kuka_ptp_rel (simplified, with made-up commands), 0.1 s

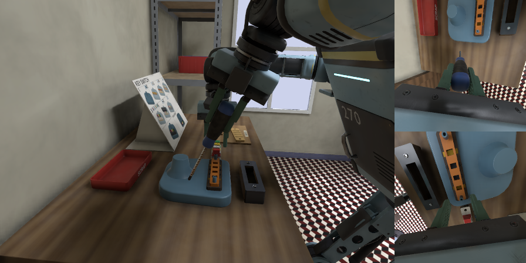R joints 119 17 -93 93 -87 88 -13, 488 -28 113, -1 0 -100, 100 0 -1, 42. L joints 150 54 -109 123 95 -68 145, 483 199 241, 37 -18 -91, -89 20 -41, 29. Torso joints 409. Base. Camera 487 644 364, 8 -95 -31, -100 -9 2

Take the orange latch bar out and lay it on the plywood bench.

R: PTP_REL {A1 -0.11, A2 -2.48, A3 0.13, A4 -2.10, A5 -0.02, A6 0.08, A7 0.39}
L: GRIP(0.0)
